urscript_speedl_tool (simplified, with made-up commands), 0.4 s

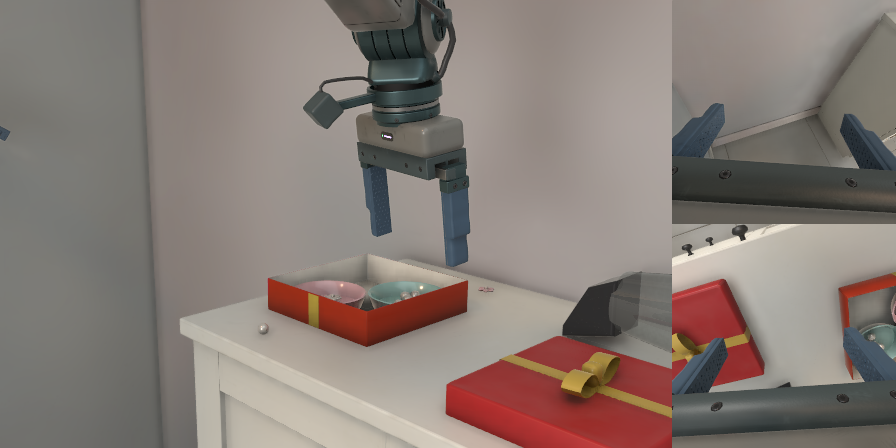R 79 189 778, 11 99 11, -53 -3 84, 110. L -610 163 1462, 82 54 17, 27 -11 -96, 110. Camera 1138, 0 22 98, 100 0 0

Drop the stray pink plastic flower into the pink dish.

right: speedl(in_tool([-0.144, -0.010, 0.040, -0.24, -0.31, 1.51]), a=5)
right: rq_move(0)
left: speedl(in_tool([0.000, 0.000, 0.000, 0.00, 0.00, 0.00]), a=5)
left: rq_move(0)
